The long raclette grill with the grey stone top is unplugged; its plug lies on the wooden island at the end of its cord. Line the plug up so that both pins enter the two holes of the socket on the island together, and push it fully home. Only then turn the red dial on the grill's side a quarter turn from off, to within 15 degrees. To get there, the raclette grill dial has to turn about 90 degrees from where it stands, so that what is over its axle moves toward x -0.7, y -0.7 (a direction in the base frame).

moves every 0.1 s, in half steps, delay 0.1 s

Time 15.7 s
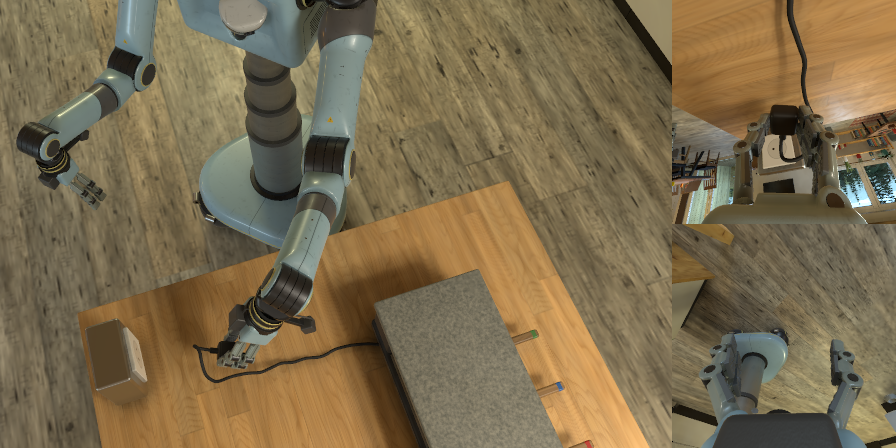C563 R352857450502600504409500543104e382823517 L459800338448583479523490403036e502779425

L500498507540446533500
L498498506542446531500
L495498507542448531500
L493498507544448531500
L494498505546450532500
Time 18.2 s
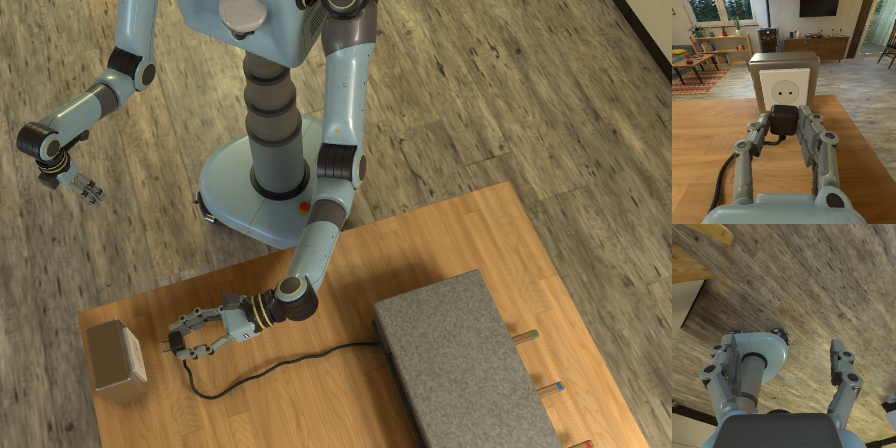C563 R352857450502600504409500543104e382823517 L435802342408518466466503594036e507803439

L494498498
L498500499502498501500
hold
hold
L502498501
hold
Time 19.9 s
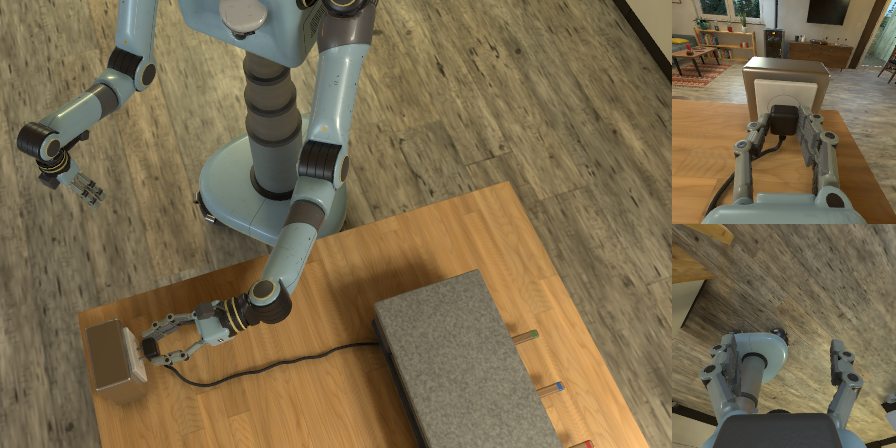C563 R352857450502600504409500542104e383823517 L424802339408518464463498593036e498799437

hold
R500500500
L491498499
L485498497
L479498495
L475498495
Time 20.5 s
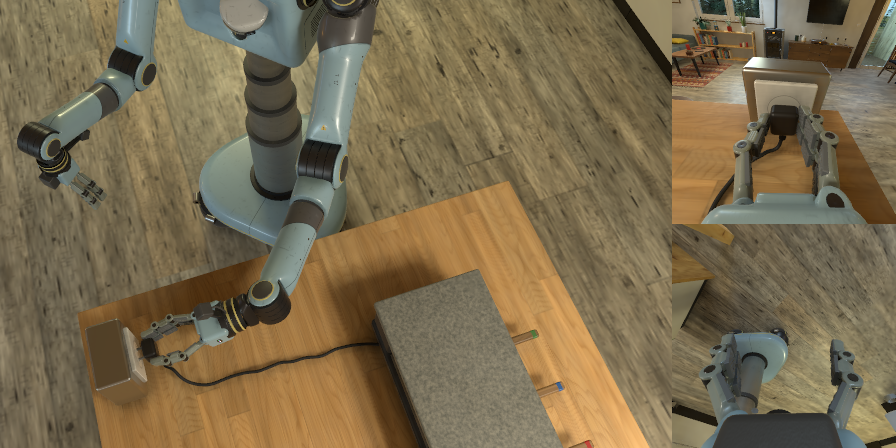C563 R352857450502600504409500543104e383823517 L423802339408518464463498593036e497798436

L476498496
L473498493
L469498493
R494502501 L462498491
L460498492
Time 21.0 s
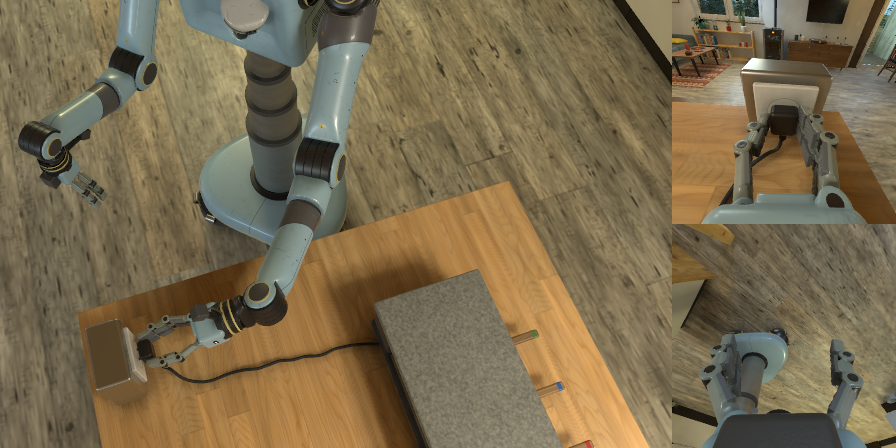C563 R352857450502600503409500542104e383823517 L422802338408518464464499593036e495796435

R494504498
L464498492
hold
hold
hold
L478498497
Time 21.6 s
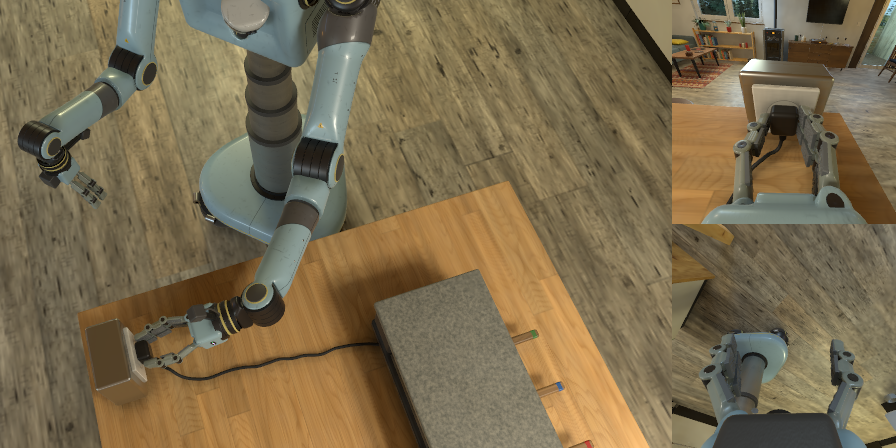C563 R352857450502600503410500543104e382823517 L421802338408518464463499593036e495796435

L487498501
L498498503
L501498506
L501498506
L503498507
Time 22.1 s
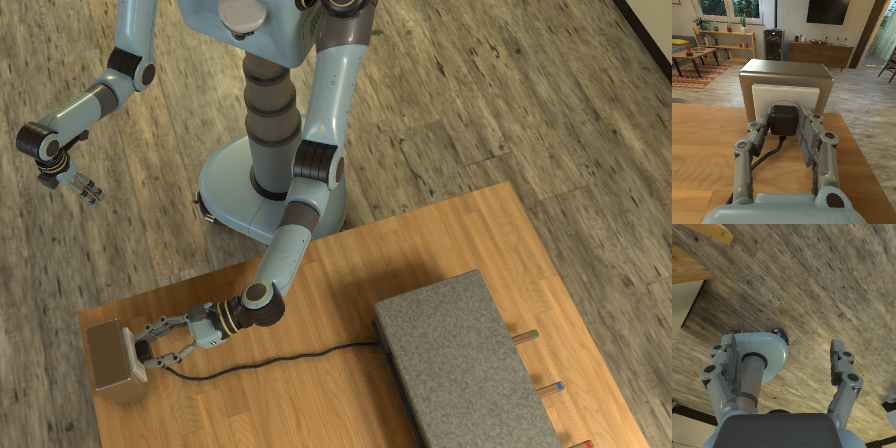C563 R351857450502600504410500543104e383823517 L421802338408517464463499593036e496798436

hold
hold
L505498506502502501518
L505498506
hold
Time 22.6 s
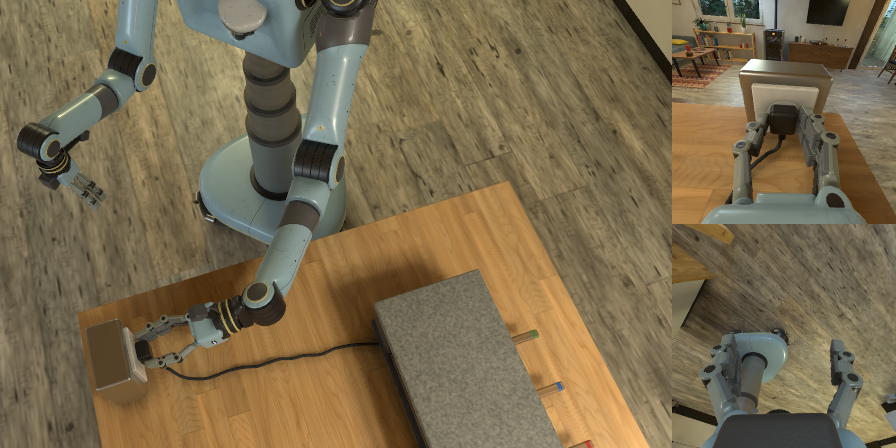C563 R352857450502600504409500542104e383823517 L422802339408517464463498593050e496798436

L497500501501500498500
L497500501
L514494507500500500500
L534488514
L552486516
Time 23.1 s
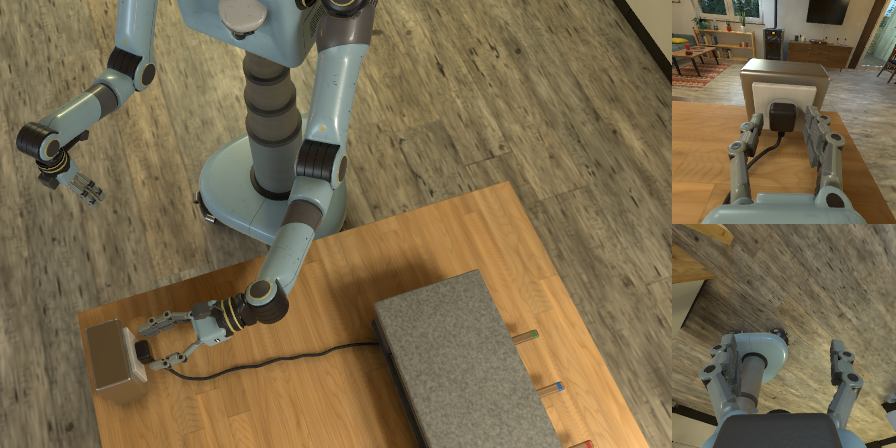C563 R352857450502600504410500543104e382823517 L425801340408518464463498593054e499801437

L555482519
L549486517
L534490514
L517494507
hold
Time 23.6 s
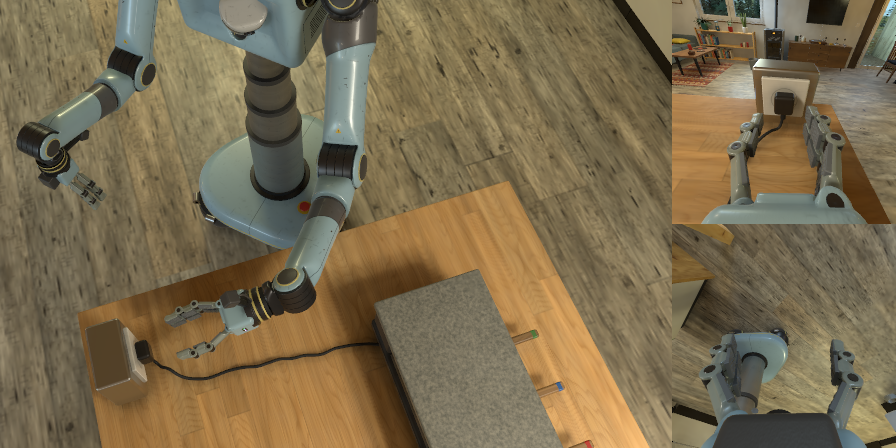C563 R352857450502600504410500543104e382823517 L436798344408518464463498593054e508805440

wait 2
R500498500
R500488500e498490499 L500488500e500490500
R500472500e500472500 L500470500e499472502
R500456500e498456499 L501452503e499456502
R499446502e498452499 L501446503e499452502
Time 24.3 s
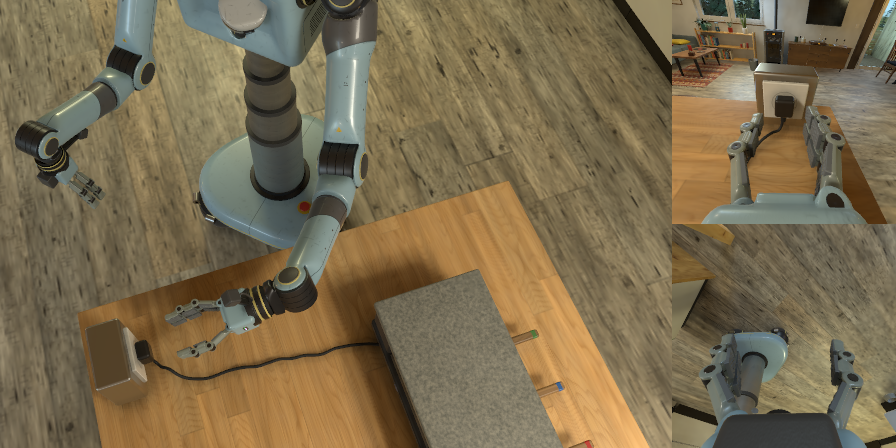C563 R352853450502600504409500542104e382818517 L436794344408517464464498593054e508800440

R499448502e498454499 L502450501e499454502
R500456500e500456500 L500458500e499456502
R502462501e502456501 L500462500e499456502
R502464501e502458501 L499464502e498456503
R502474501e502458504 L499472502e499460504
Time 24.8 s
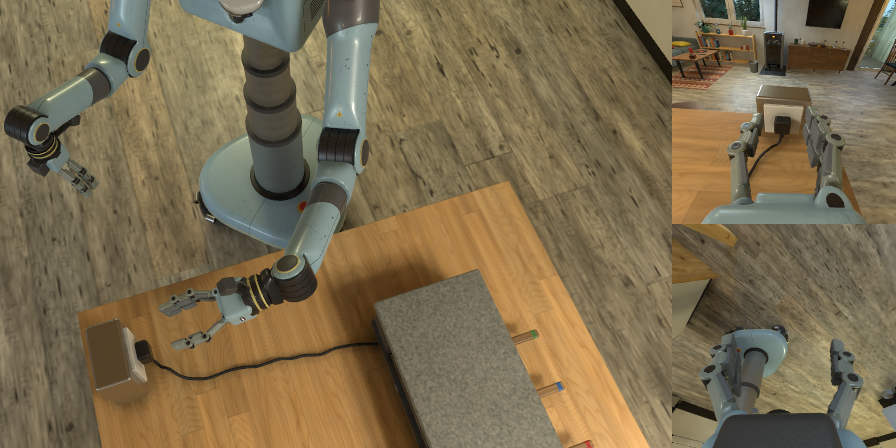C563 R352841450502600504409500543104e382806517 L436781344408518464464498593054e508787440

hold
L502500501
hold
L501496498
hold
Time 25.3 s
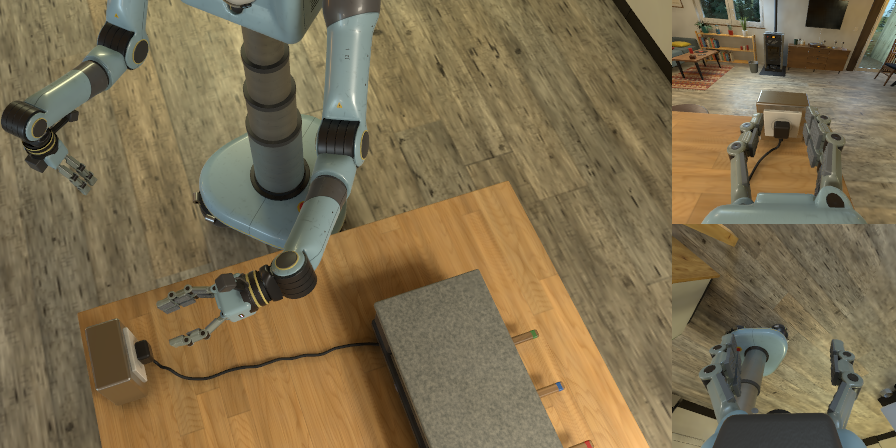C563 R352839450502600504409500543104e383804517 L436779344408518464464498593054e508785440

L504496501497498501496
L521494505488494496500
L542492510478490492500
L563488517467486487500
L576486524458482483500
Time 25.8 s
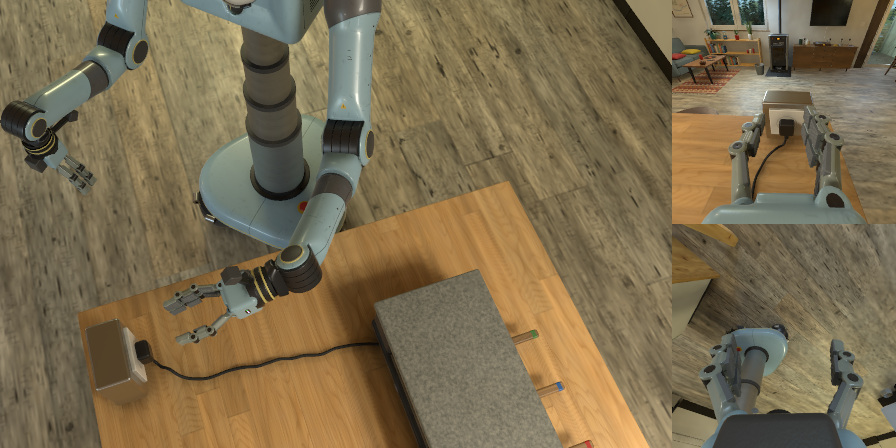C563 R352839450502600504409500542104e383803517 L442778345411517458459510591050e516790445

L580484531454482483500
L581484537450480480500
L580484539449480479500
L576484541449480479500
L573486538448480476500
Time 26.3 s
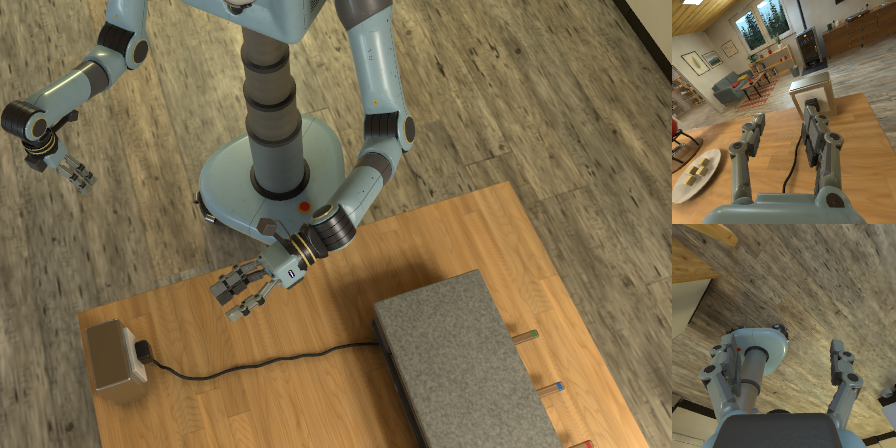C563 R352839450502600504409500543104e383803517 L463775354423509437450554568050e540797461

L571486537448480476500
L571486535448482476500
L572488533447482475500
L573490528445480474500
L575492525446480472500
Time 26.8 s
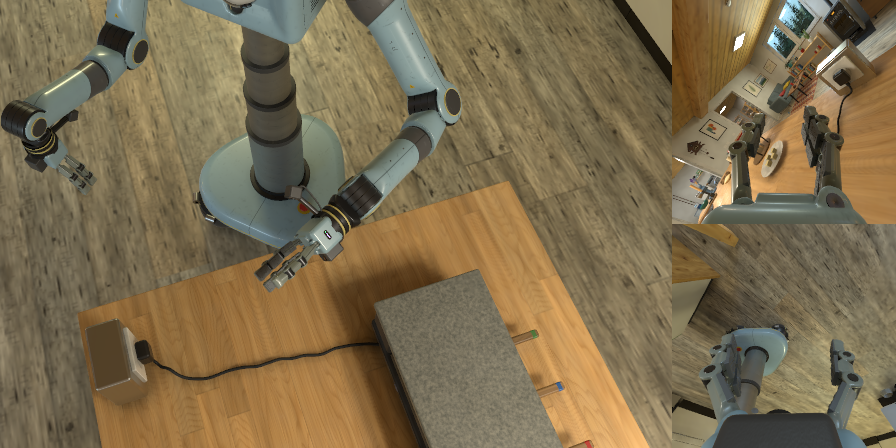C563 R352838450502600504409500543104e383803517 L481772364435491424458587525050e563792475

L574492522446482470500
L577494522444482468500
L578496520442482467500
L578498520443482466500
L578500520443482463500
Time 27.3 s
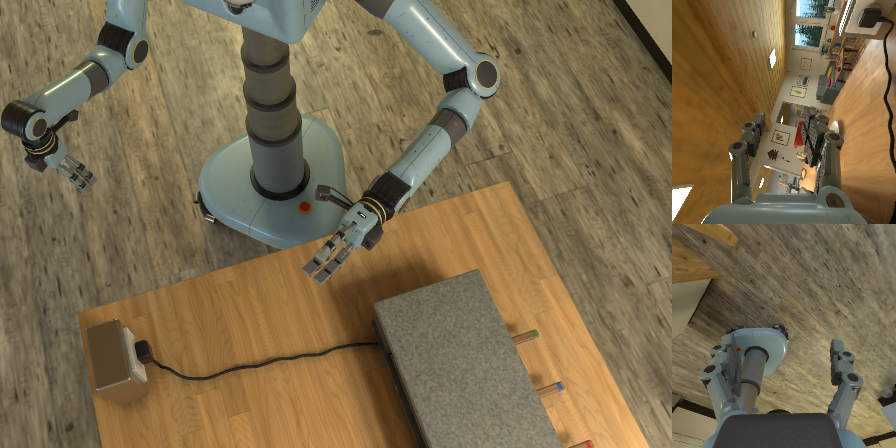C563 R352838450502600504409500543104e383803517 L500770370441469425485595472050e578778480

L578500520444484461500
L579502523444486461500
L579504523444486458500
L576506524445486457500
L575506525446488458500
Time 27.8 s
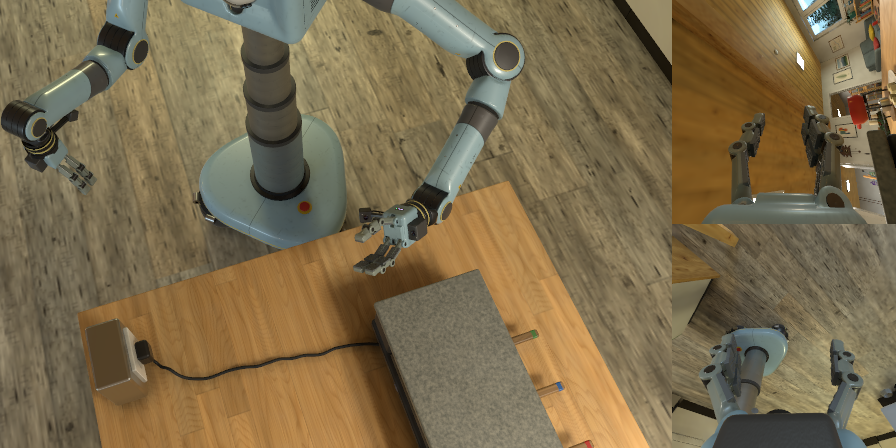C563 R352838450502600504409500542104e383804517 L520771377436455437521568430050e586765480

L575506525448490456500
L575508525448492456500
L573510524450492456500
L574510522451490454500
L576512521451490454500
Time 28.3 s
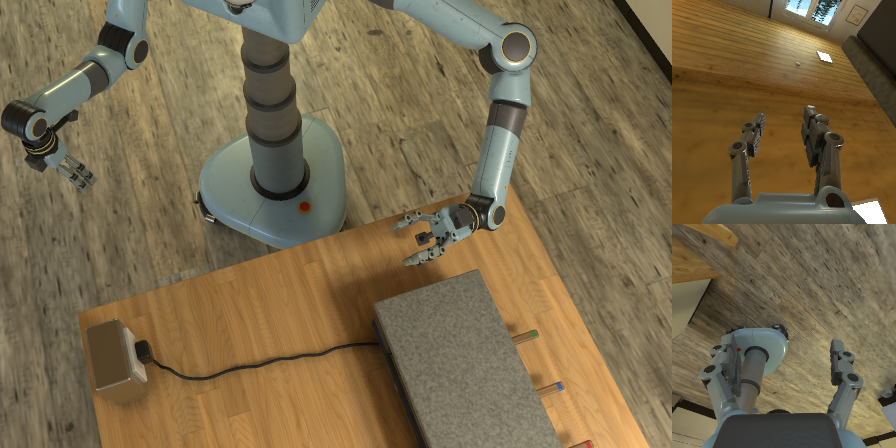C563 R352838450502600504409500542104e383804517 L539774383423457453545516412050e588755477

L574514520454490454500
L575516515455490452500
L574516512455490452500
L573522507460486453500
L572526501461484454500
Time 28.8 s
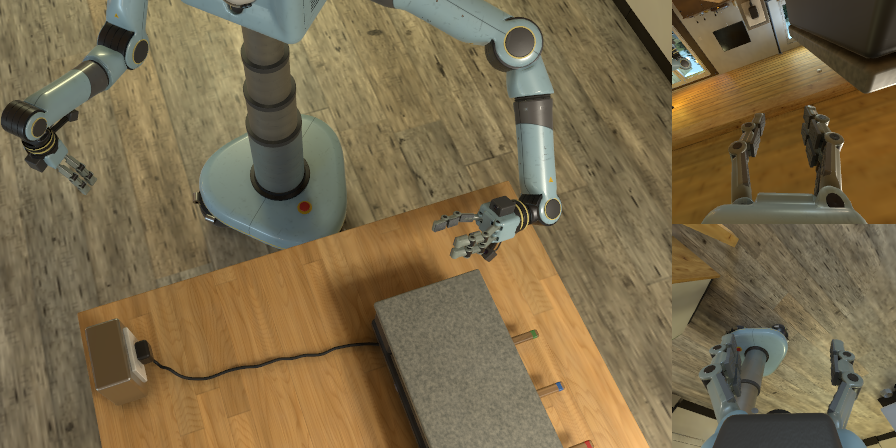C563 R352838450502600504409500543104e383804517 L558779387412475460547460421050e589751475

L568530496464482453500
L565534491466480454500
L561540486470478455500
L555546480474476457500
L550550476478474458500
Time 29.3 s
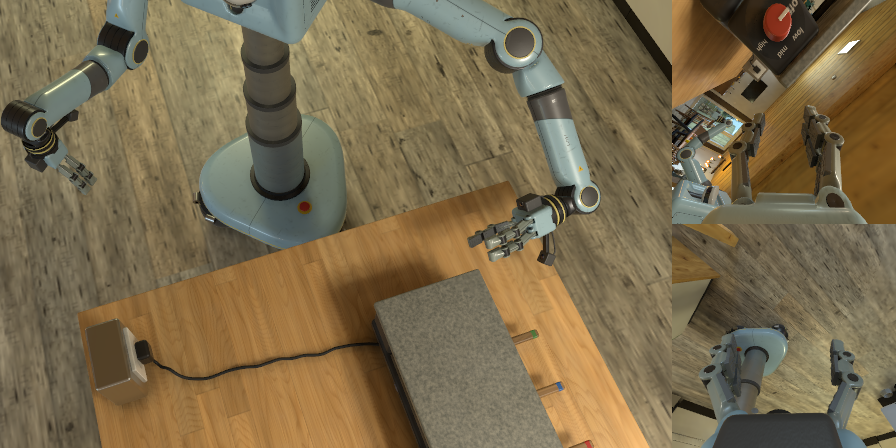C563 R352838450502600504409500542104e383804517 L575788385414498449534422447050e588753475

L544554475481474460500
L537554475485476465500
L532552476487478469500
L523540482492484477500
L514526487496488485500
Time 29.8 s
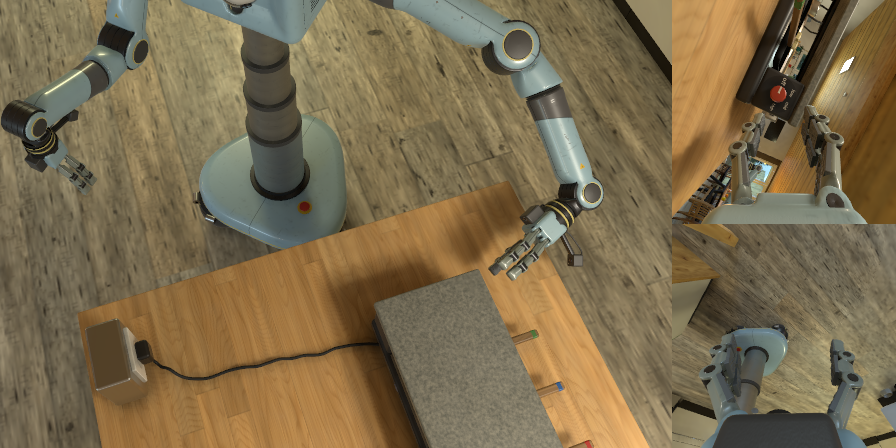C563 R352838450502600504409500542104e383804517 L585802378429513431515407466050e588757477

L507512493
hold
L500502500
hold
hold
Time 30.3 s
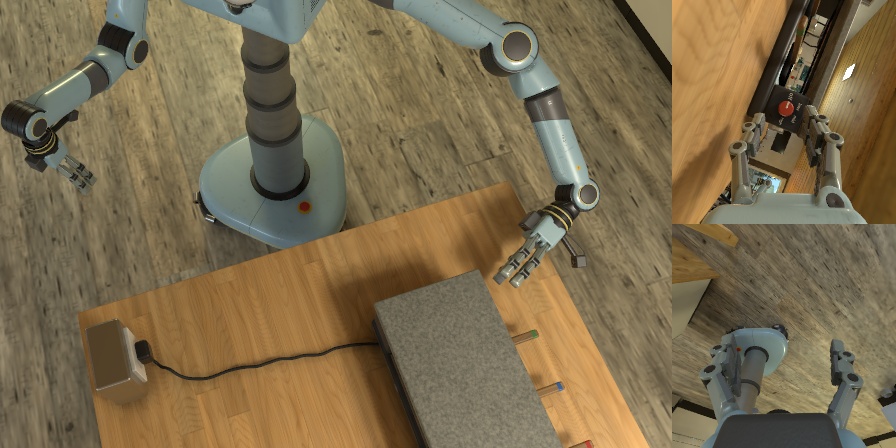C563 R352838450502600504409500542104e383804517 L586805377432516428512406468050e588757477

L500498500500500500494
L498498496509500504500
L497500491520500506500
L495500487529500511500
L493500485535500512500
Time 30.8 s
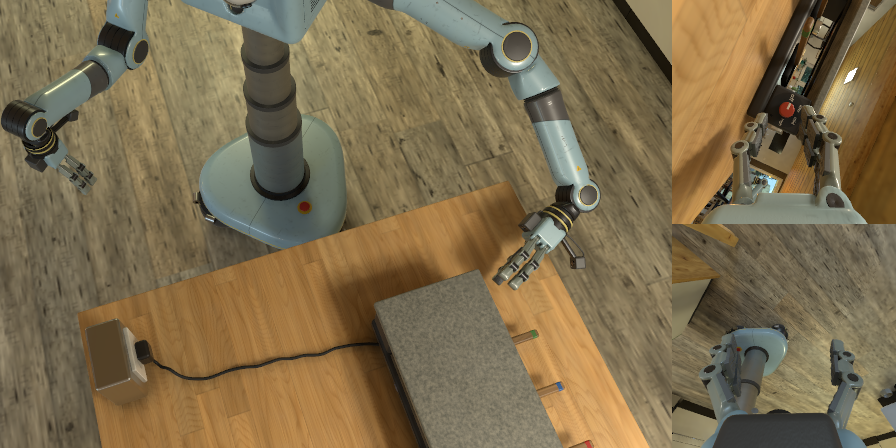C563 R352838450502600504409500543104e383804517 L585805375432520430515410459044e587757476

L493500485539500515500
L491502484539500515500
L484504484535500512500
L478502482529500511500
L474500485519500508500
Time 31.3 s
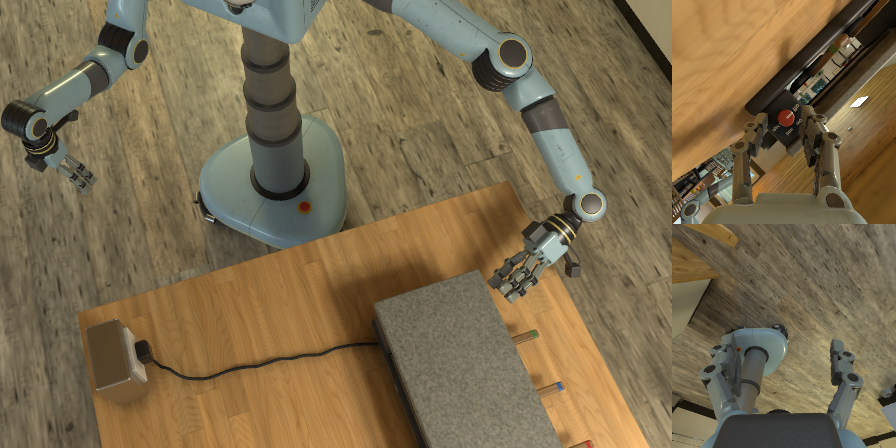C563 R352838450502600504409500542104e383804517 L583805371428534439525431432044e583760469

L475500490
L483500496
hold
hold
hold
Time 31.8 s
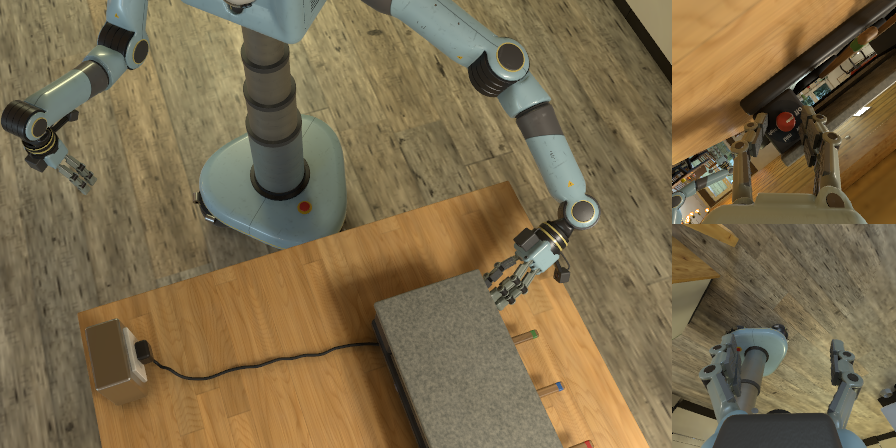C563 R352838450502600504409500542104e383804517 L579805369428536441526436428044e583760469

L500498500500500500460
L500498500500500500460
L500500500500500500460
L499500502500500500466
L499502504
hold
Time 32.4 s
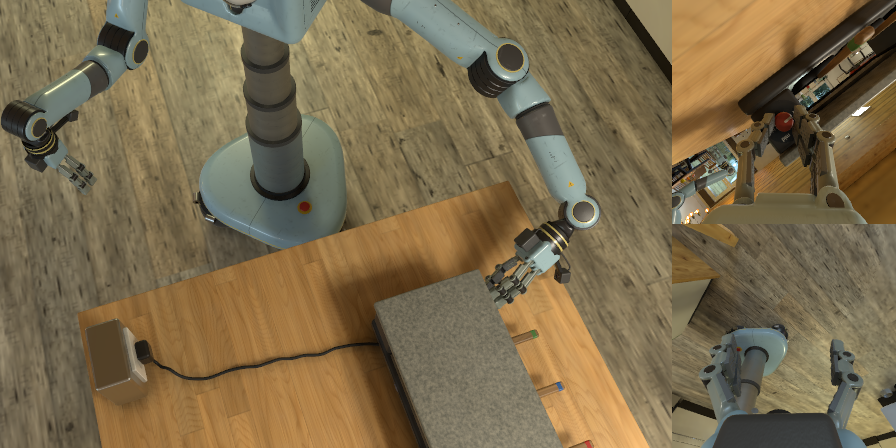C563 R352838450502600504409500543104e383803517 L579805369428536441527435428025e583760469

hold
hold
R499498502 L499502504495500497500
L501502503486500493500
L502502504475500490500
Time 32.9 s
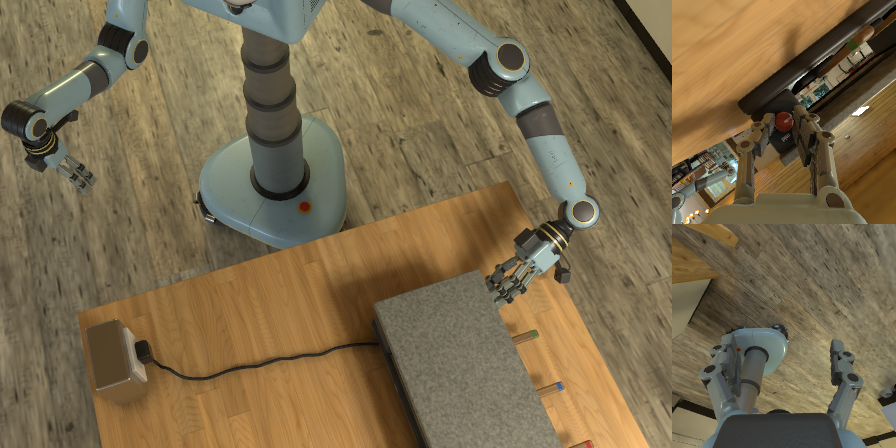C563 R352838450502600504409500542104e383803517 L579805369428535440526433430025e583759470

L502502504467500487500
L502502504463500484500
L502502504461500483500
L502502504461502483500
L502502504459502482500
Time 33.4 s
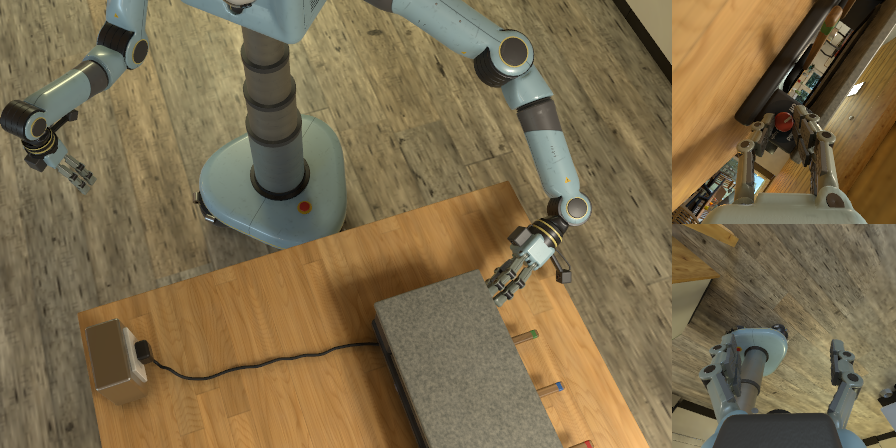C563 R351838450502600504409500543104e382803517 L578805369432522430517412455025e585761474

L502502504461500483500
L501502503464500482500
L501502503467500484500
L501504503475502487500
L501504503484500491500
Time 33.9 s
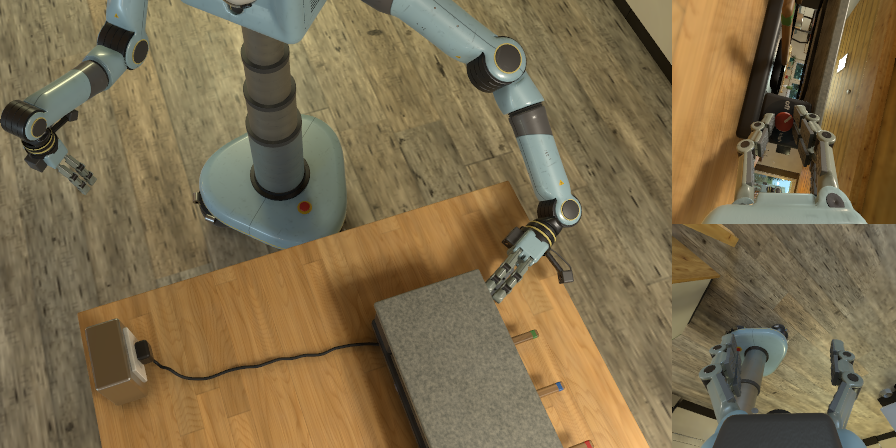C563 R352838450502600504409500542104e383803517 L579805369434506425506401487025e582768474

hold
hold
hold
R500500500 L501504503501502498517
hold
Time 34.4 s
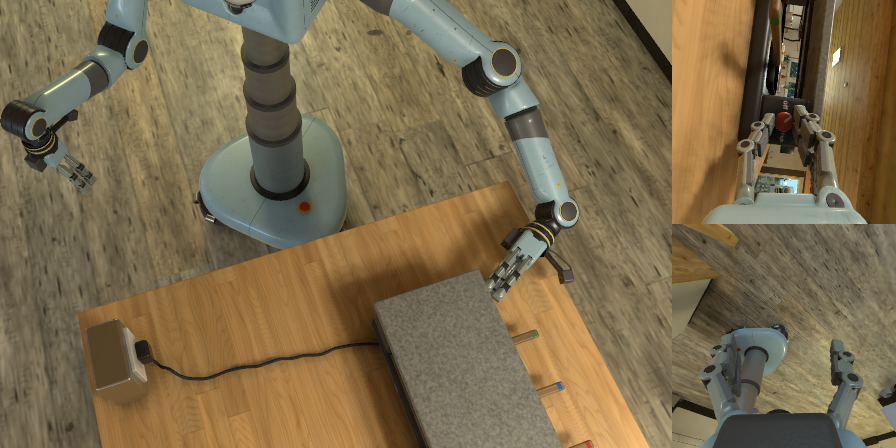C563 R352838450502600504409500542104e383803517 L579805369434503425504400492026e581769474

L501500503499500497500
hold
L500498500506500502500
L500500500517500507500
L502498501529500511500
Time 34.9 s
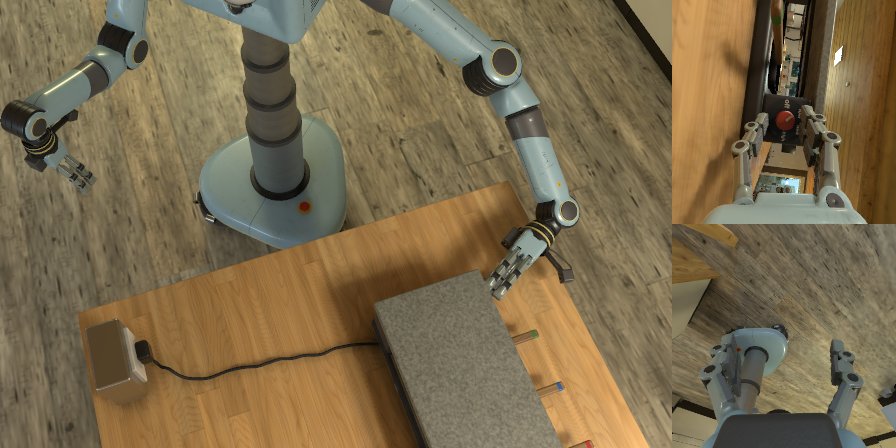C563 R352838450502600504409500543104e383803517 L579805369433506426504401489042e582767475

L502498501541500514500
L500498500549500517500
L500498500554500520500
L499498502552500519500
L498500503549500517500
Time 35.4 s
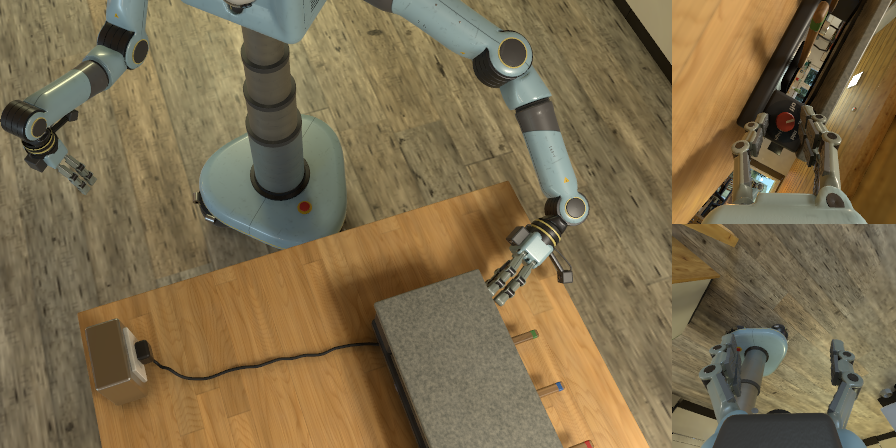C563 R352838450502600504409500543104e383803517 L579805369431526433518416449042e585759473

L499498502541500514500
L497498501531500512500
L497500501519500508500
hold
hold
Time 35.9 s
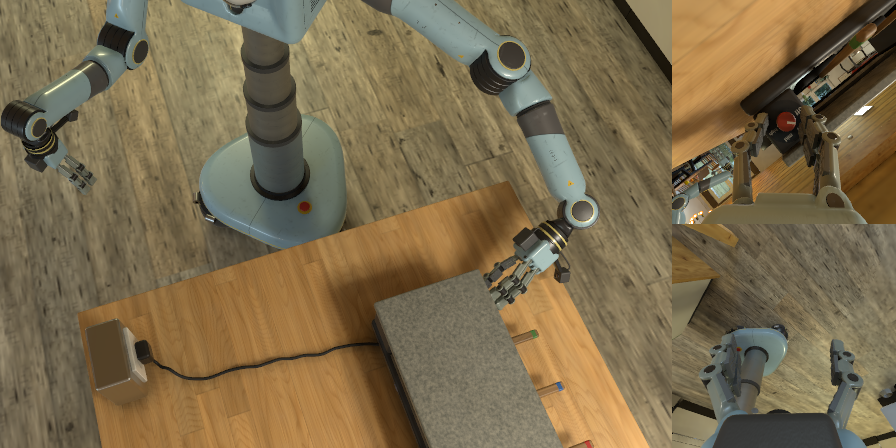C563 R352838450502600504409500542104e383803517 L578805369428537442525436428042e583760469

L499498502500500500500
hold
hold
L502500501500500500460
L502500501500500500460
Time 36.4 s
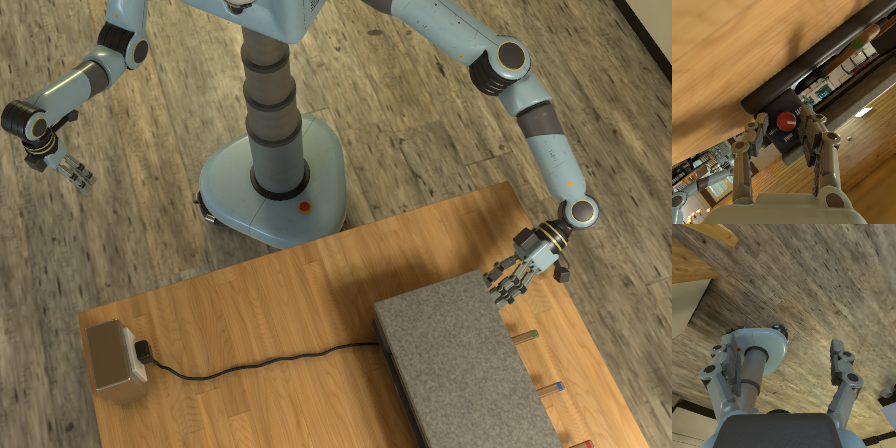C563 R352838450502600504409500543104e383803517 L578805370428537442525436428042e583760469

L500500500500500500460
hold
hold
hold
L498504506495500497500
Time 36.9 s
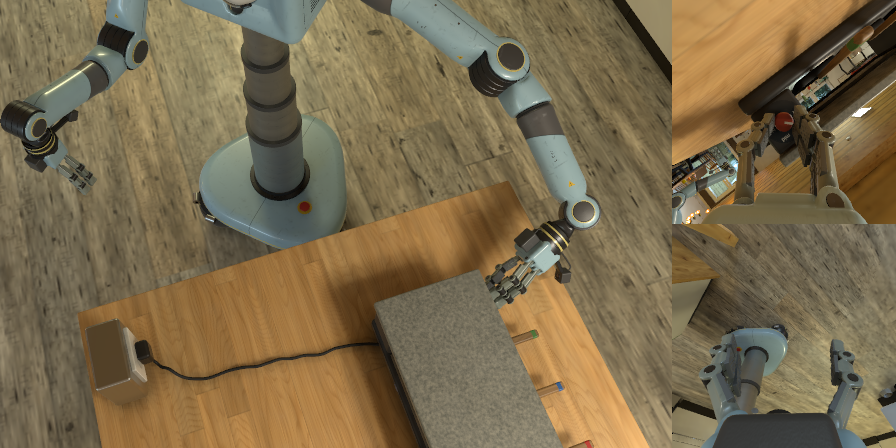C563 R352838450502600504409500543104e383803517 L579805369428537441526436428025e583760469

L498502506486500493500
L498502506475502490500
L501502506467502487500
L501502506463502484500
L501502506461502483500
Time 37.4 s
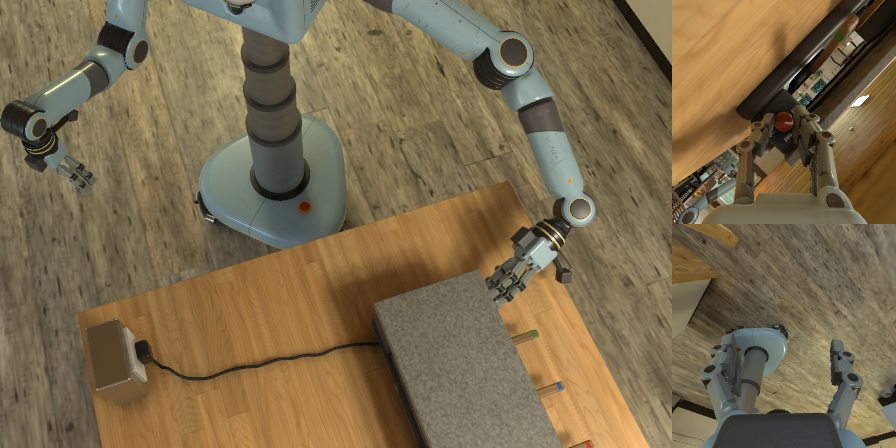C563 R352838450502600504409500543104e383803517 L578805369430529434521420443025e585758473

L501504506461502483500
L501504506461502483500
L499504504461502483500
L499504504464502482500
L499504504467502484500
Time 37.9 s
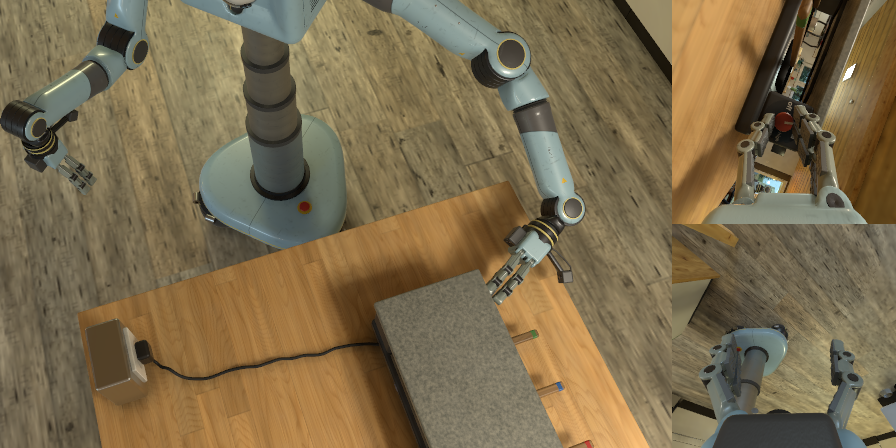C563 R352838450502600504409500542104e383803517 L578805369433512427509403476025e584764475

L499506504475502487500
L499506504485500490500
hold
hold
hold
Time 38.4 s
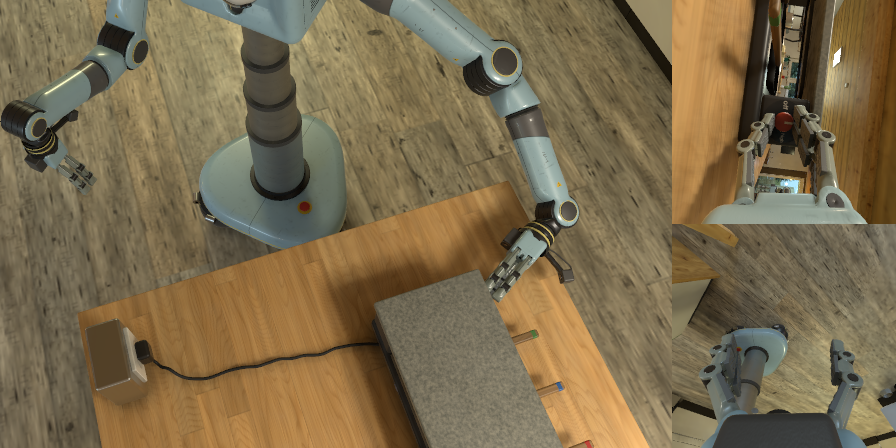C563 R352838450502600504409500542104e383803517 L579805369434504425503400492025e582768475

L499506504502502497523
hold
hold
hold
hold
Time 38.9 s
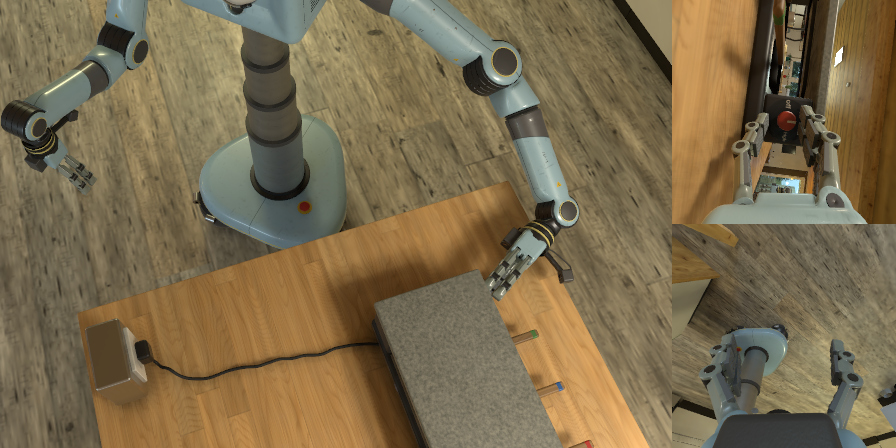C563 R352838450502600504409500542104e383803517 L579806369434505425502400491048e582768475

hold
L509496504
L528490512
L544478518
L551460518
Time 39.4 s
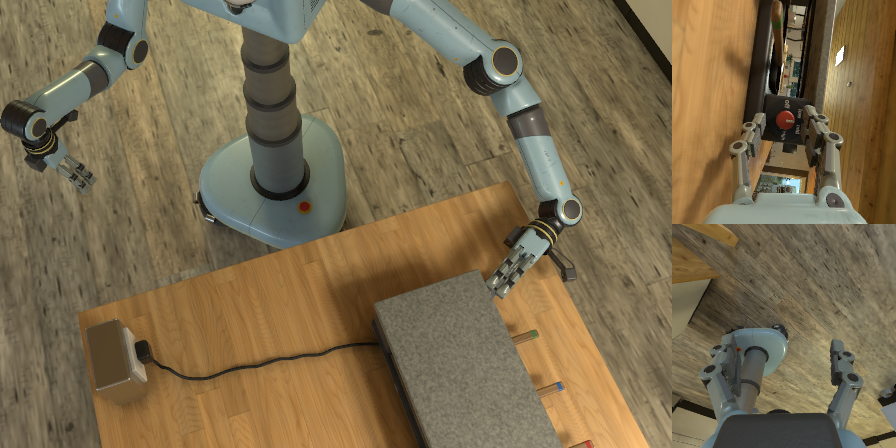C563 R352838450502600504409500543104e383803517 L582804371434505425502400491048e582766474

L546452515
L534460511
L517474507
L506486502
hold
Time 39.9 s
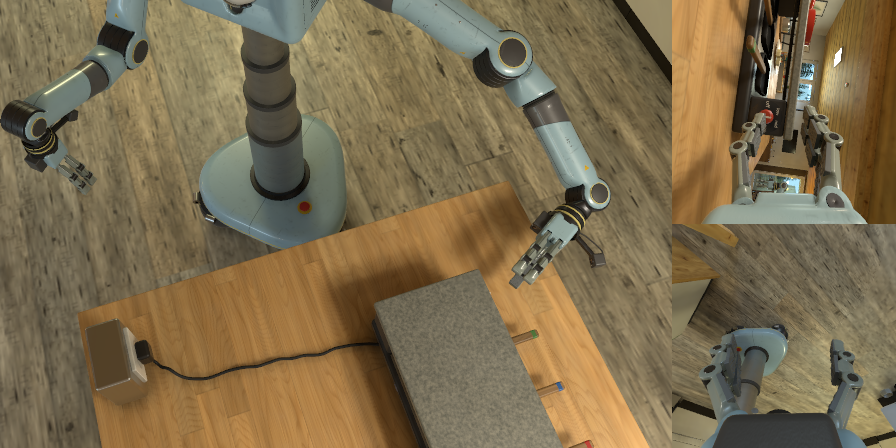C563 R352838450502600504409500543104e383803517 L591795374433506426502400491048e585760474

hold
L499500502
hold
hold
hold
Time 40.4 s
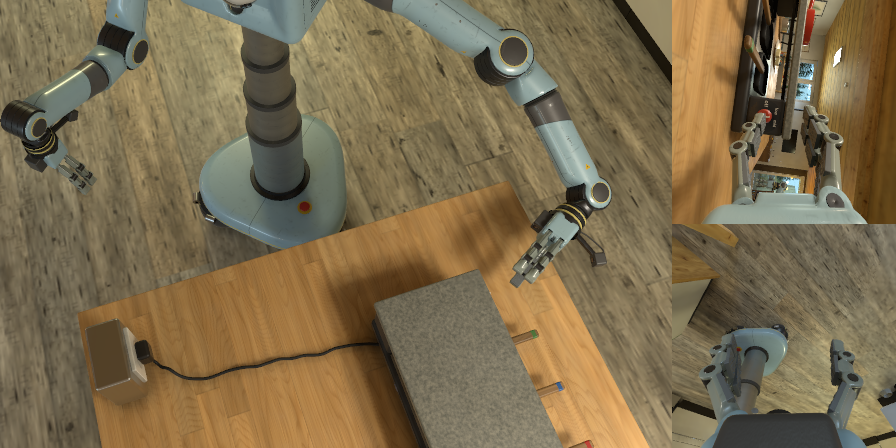C563 R352838450502600504409500542104e383803517 L591795374433505426502400491048e585760475

hold
hold
hold
hold
hold
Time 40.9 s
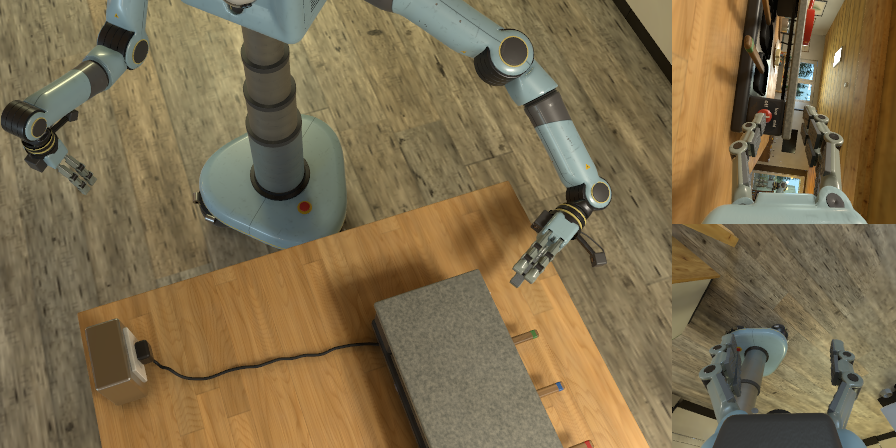C563 R352838450502600504409500542104e383803517 L591795374433505426502400491048e585760475

hold
hold
hold
hold
hold
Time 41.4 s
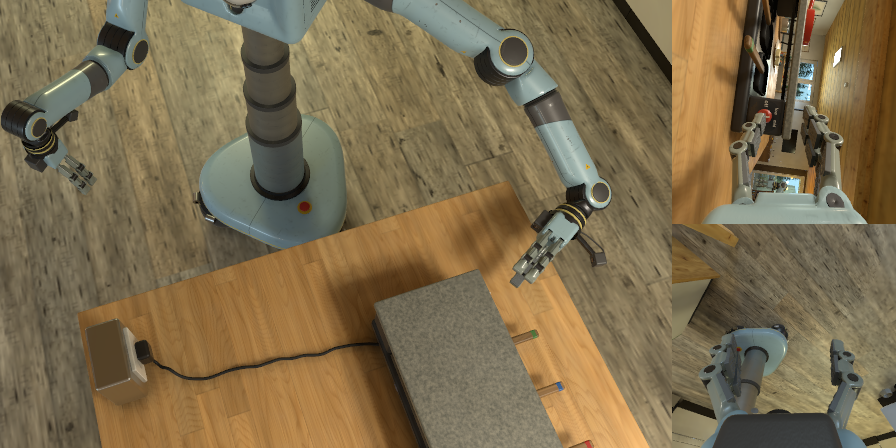C563 R352838450502600504409500542104e383803517 L591795374433505426502400491048e585760475

hold
hold
hold
hold
hold
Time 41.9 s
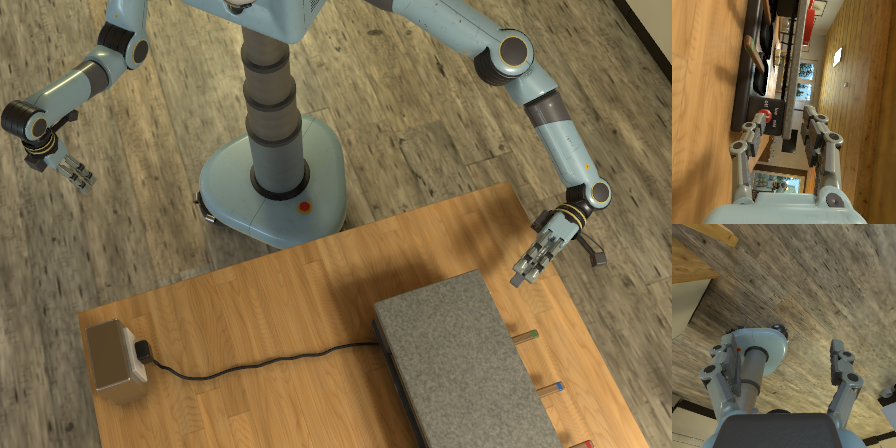C563 R352838450502600504409500542104e383803517 L591795374433505426502400491048e585760475

done
